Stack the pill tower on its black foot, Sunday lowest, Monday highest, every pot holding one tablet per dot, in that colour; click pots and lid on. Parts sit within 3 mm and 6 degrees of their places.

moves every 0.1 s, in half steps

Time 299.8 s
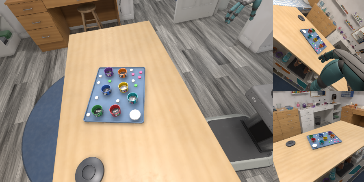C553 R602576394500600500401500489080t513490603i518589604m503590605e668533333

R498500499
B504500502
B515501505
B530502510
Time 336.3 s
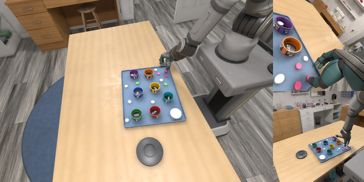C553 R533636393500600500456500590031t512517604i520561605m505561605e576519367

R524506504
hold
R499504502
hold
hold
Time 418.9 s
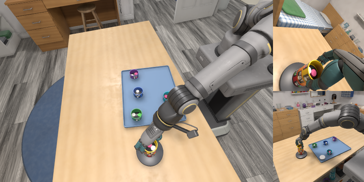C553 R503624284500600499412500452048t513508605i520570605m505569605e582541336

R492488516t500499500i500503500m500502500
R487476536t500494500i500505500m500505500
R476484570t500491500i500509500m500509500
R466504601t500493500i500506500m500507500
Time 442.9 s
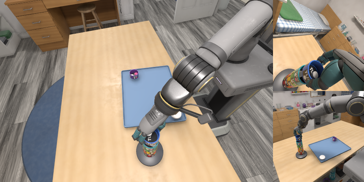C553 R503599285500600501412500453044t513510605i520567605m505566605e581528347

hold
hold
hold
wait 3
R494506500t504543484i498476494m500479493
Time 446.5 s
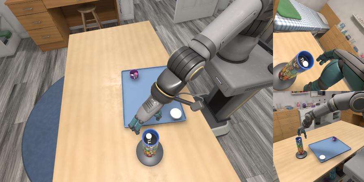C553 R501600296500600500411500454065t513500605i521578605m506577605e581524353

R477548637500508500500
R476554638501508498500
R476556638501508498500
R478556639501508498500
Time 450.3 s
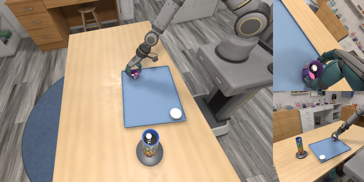C553 R488641387500600500405500470044t513510605i521567605m506566605e558536412

R499490481
R502476459
R507458427500498500500
R510444406500496500500
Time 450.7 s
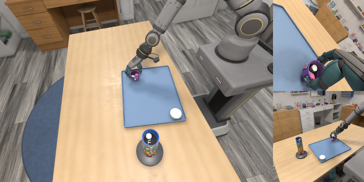C553 R489638382500600500405500470044t513510605i521567605m506566605e559532408

R512436390499494498500
R514432382499492498500
R515430380498492499500
R515430378500492500500
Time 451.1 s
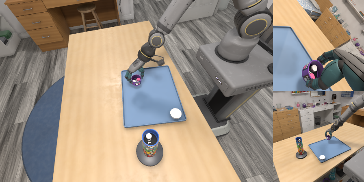C553 R492626362500600500406500466044t513510605i521567605m506566605e563524394

R515430378500492500500
R515428378
R513428379500494500500
R513428379500494500500
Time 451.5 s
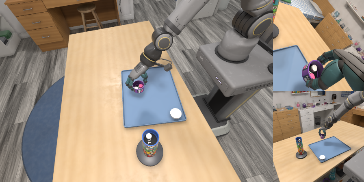C553 R495614342500600500407500463044t513510605i521567605m506566605e571519378

R513428379498494499500
R515428380498492499500e567490425
R515428380500492500500e561496433
R515430380500492500500
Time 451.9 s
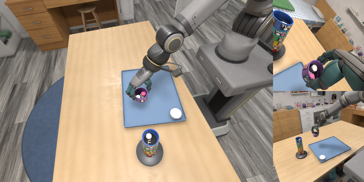C553 R497603323500600500409500459044t513510605i521567605m506566605e578518367

R515430380500494500500
R515430380500494500500
R515432378500492500500
R516440376500490500500
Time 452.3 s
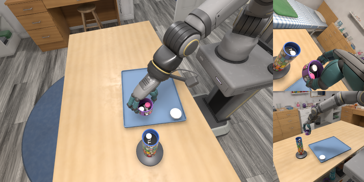C553 R500591304500600500410500456044t513510605i521567605m506566605e582519359

R514462375
R514490382500494500500
R511522410
R506542444t504534491i497482497
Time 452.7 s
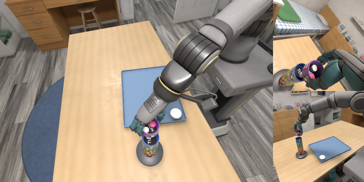C553 R503589287500600501412501453044t513510605i521567605m506566605e582525351

R501538473
R498526491
hold
hold
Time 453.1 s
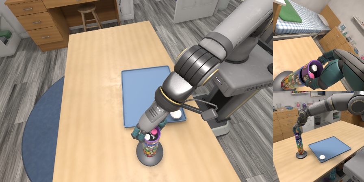C553 R503593284500600500412500453044t515510605i519567606m506566605e581527349

hold
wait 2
Rt501534491i499482496m499483495
hold
R493502502
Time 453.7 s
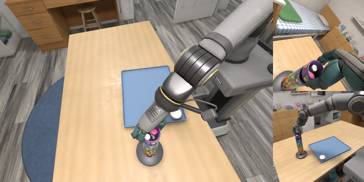C553 R503593284500600500412500453044t515510605i520567606m505566605e581527349

hold
hold
R496502501
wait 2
R496506501t502544484i498477494m500478492
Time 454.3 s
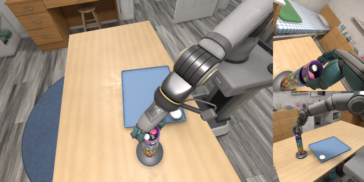C553 R503593284500600500412500453044t514509605i520567605m505566605e581527349

R494510500t502546482i498476494m500477492
R494520500
R495530503m498477491
R497544503
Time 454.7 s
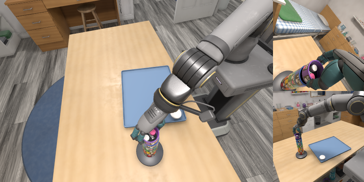C553 R503595284500600500412500453043t511510605i521566605m506566605e580528348

R499554504501500498500
R499546504t506546481
hold
hold
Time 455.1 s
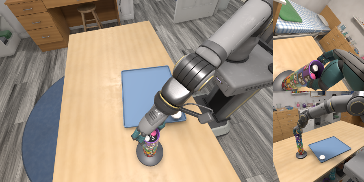C553 R503598284500600499412499453043t511509604i521565605m504565604e580529348

hold
hold
R499538504
R501538504503500497500
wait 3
R497516503503500497500t506544485i497479495m501479494
R496498501502500499500t505537489i498483496m501483495
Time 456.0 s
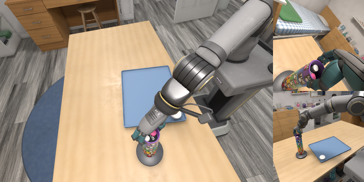C553 R503598284500600499412499452043t511509604i521565605m505565604e580529348

R496496501t504532493i498486498m500486497
Rt503528494i498487498m499487497
R497498503t503526495i498489498m500488497
Rt502524496i499489498m500489497
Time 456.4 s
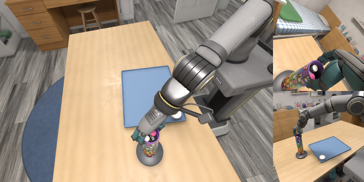C553 R503597284500600500412500452044t512509604i520566605m505565605e580528348

Rt502522497i499490499m500490498
Rt502521497i499491499
Rt501516498i499493499m500493498
R496502501t500505500i500497500m500497500
R496504501t500499500i500500499m500500499
Rt500499500i500501500m500501500
R495502503t500499500i500502500m500502500
R498482506t500498499i500503500m500502500
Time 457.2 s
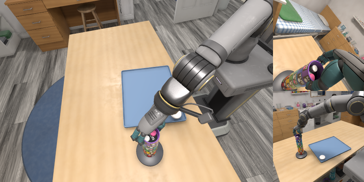C553 R503597284500600500412500452048t512506604i521567605m505567605e580528348

R507462514t500495499i500505500m500505500
R527450538500496500500t501493500i500510500m500510500
R549454565500492500500t501495500i499508500
R568474588501486498500t501498501
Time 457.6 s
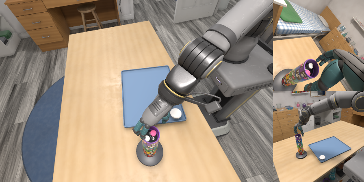C553 R506590289499600500413499451063t512500604i521577605m505576605e584522353

R579500601501482498500t500501500
R582524606501482498500
R582540606502482499500t500501500
R577558603502480499500
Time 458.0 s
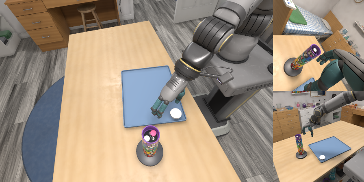C553 R518590302499600499417499444064t512501604i520578605m505578605e593512368

R570576597502480499500
R558598587502484499500
R549612575502488499500
R533606556
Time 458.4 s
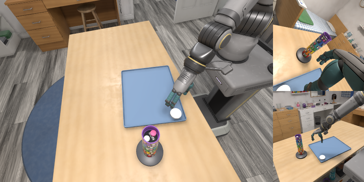C553 R531604318499600501423500436064t512501604i520578605m505578605e596510377

R520592542501496498500
R508578533e460508504
R503570528
R504576524
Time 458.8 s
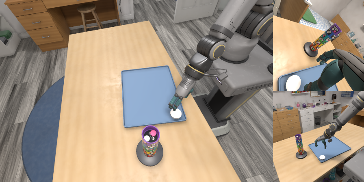C553 R535615321500600501424500435064t512501604i520578605m505578605e589511377

R506594518498498499500
R507604512
R504598507
R503574505
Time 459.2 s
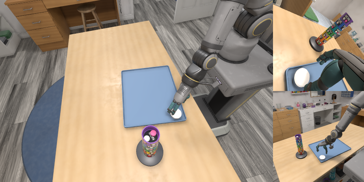C553 R536630324500600501425500434064t512501604i520578605m505578605e575517377

R501546504498500499500
hold
R498510501
hold
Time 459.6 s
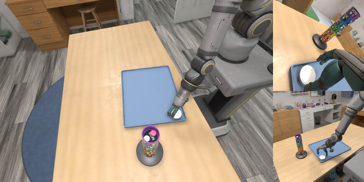C553 R537636324500600500425500434064t512501604i520578605m505578605e570520376

hold
hold
R497510503500510500500t500506500i500494500m500495500
R497516505500520500500
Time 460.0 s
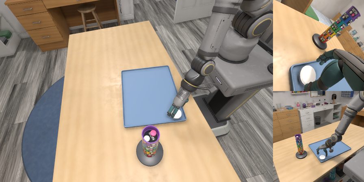C553 R536636324500600500423500436059t512503604i520575605m505575605e570520376

R497532503500526500500i500495500m500495500
R497542503500526500500t500505500i500495500m500495500
R497546503t500505500i500495500m500495500
R497542503500510500500t500505500i500495500m500495500
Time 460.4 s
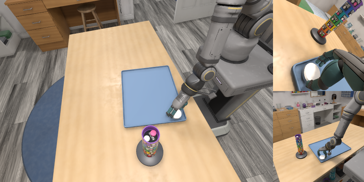C553 R536641324500600500416500445048t513508604i520569605m505570605e568523371

Rt500505500i500495500m500495500
R498518501t501500500i501500500m500500501
Rt501509500i500496500m500497500
Rt501511499m500496499
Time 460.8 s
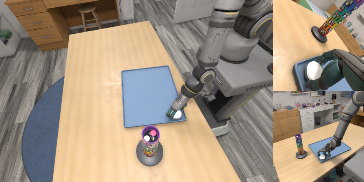C553 R536644324500600500415500447047t512509604i520568605m505568606e566525369

Rt501512499i499495500
Rt501513499i499494500m500495499
Rt501514499m500494499
Rt501515499i499493500
Rt501516498i499492499m500493499
hold
R498502501t502518498i499491499m500492499
R498480501t502519497i499491499m500492498
R498450501
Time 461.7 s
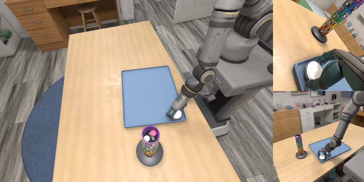C553 R536643324500600500415500447045t512510604i520568605m505568605e566525369

R494414500t502521497i499490499m500491498
R492390500t502522496i499489498
R492396498t502523496m500490498
R491412496t502524495i499488498m500489497
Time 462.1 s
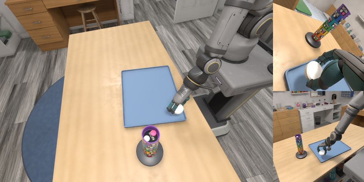C553 R536628324499600501415500447045t513510604i520568605m505568605e580515373

R491430496501500498500t502525495i499487498
R491436494t502526494m500488497
R490438491498500499500
R489438487t502528494i498485498m500487497
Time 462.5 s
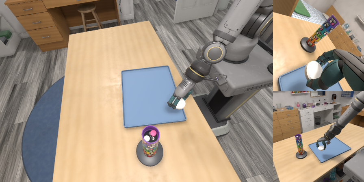C553 R535617323500600501415500447044t513511604i521568605m506568605e591511374

R485440486t503529493
R485440488
R485440488t503531492i498484497m499486496
R476428479
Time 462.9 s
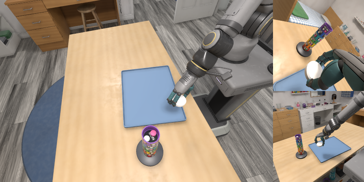C553 R533607320499600500415499448044t513511604i520568605m505568605e594510378

R464412464t503533491i498482497m499484496
R447408441
R432418420499496498500
R419436405e435522462
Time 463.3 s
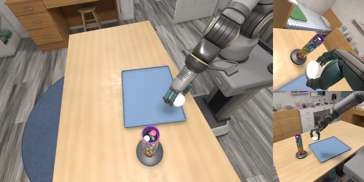C553 R526594312500600500415500447044t513511604i520568605m504567605e593510378

R411454396e412534456
R405468395e399548453
R404480394498498499500e394564448
R413494407e411568446
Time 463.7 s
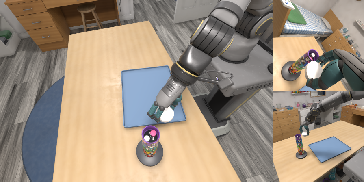C553 R513588295501600501416501446044t513511604i520568605m504567605e577517371

R430512426e435562448
R452520452
hold
R486510490
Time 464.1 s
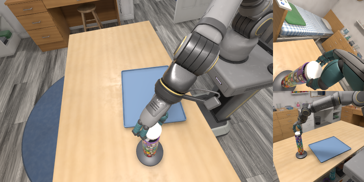C553 R504589285501600500416501445044t513511604i520568605m504567605e567526366

hold
Rt502533491m501485496
hold
hold
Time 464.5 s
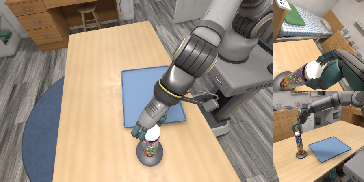C553 R504589285500600500416500445044t513511604i520568605m505567605e566526365

R496504501t503543485i498477495m499480494
R496506501t504545482i498476494m499479493
R496514501m499478493
R496522501i497476494
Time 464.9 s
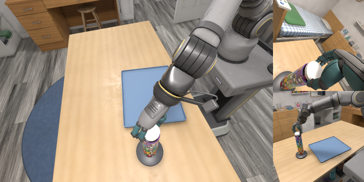C553 R503590285500600500416500445043t512511604i521567605m505567605e566527365

R498536501
R499552504
R501550504502500499500
R500546506
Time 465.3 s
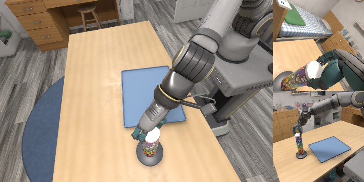C553 R504593285500600499416499445043t512512604i520568605m504568605e566527365

hold
hold
hold
R495518505503502497500t505542484i499477495m500480494
R493500504t504535490i499481497m500483496
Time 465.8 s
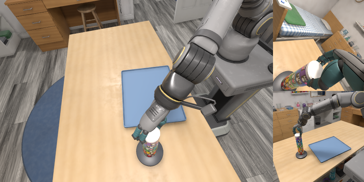C553 R504593285499600499416499445043t512511604i520568605m504567605e566527364

R493496502t503530493i499484498m500486497
R495496503501500498500t503526494i498486498m500488497
R497498503500500500500t502524495i498488498m500489497
Rt502522496i499489499m500490498
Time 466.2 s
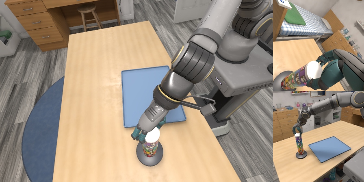C553 R503593284500600500416500446044t512510604i520568605m505567605e566527365

Rt501518497i499491499m500492498
Rt501517498m500493499
Rt501513499i499494500m500495499
R495502503t500505500i500498500m500498500
R495504503t500500499i500501500m500501500
Rt500499500i500501500
Rt500498500i500502500m500502500
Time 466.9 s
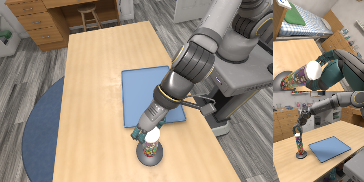C553 R503593285500600500416500446049t513508604i521570605m505569605e566527365

R498494501t500498500i500502500m500502500
R498484501t500494500i500505500m500505500
R498474501t500493500i500507500m500508500
R498470501t500495500i499505500m500505500
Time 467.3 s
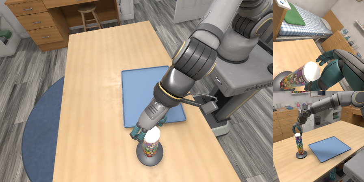C553 R503590285500600500416500446061t513502604i521576606m505576605e566527365

R498478501t500498500
hold
hold
Rt500501500
hold
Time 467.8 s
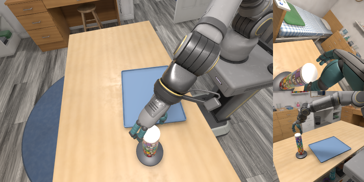C553 R503588285500600500416500446062t512502604i520577605m505576605e566526366

hold
R496476501t500506500i500495500m500495500
R500456506t500511500i500489500m500489500
R528466528500508500500t500512500i500489500m500488500
R558498556500518500500t500511500i500489500m500489500
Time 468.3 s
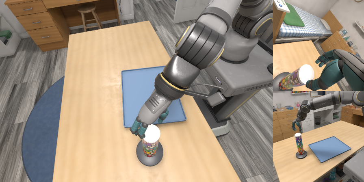C553 R504583285500600500416500446048t513509605i520570606m505569606e568524367

R583530577500526500500t501511499i500495500m500495499
R592552590501530498500t500499500i500498500m500498500
R598564594501532498500t500501500i500498500m500499500
R598568594501532498500t501512497i499491498m500492498
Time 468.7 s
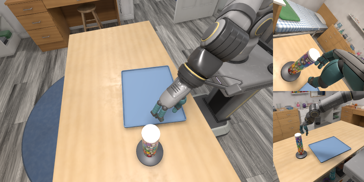C553 R516587296500600499410499457033t513517604i520563606m505562605e581515373

R599568594501534498500t500501500i500499500m500499500
R599570594501534498500
R594580591502538499500
R586592582502538499500
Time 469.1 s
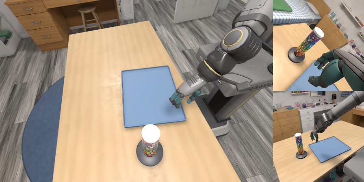C553 R534599312500600499403500477029t513518604i520561605m505561605e594510377

R573606571502530499500
R559620559500520500500
R546632545
R533636531
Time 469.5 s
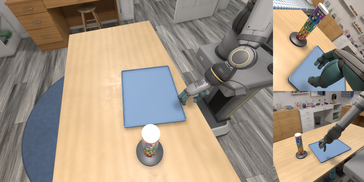C553 R545617322499600500400500490031t513517604i520561606m505561605e592511374

R520622518
R510600509
R505564505
R501536504
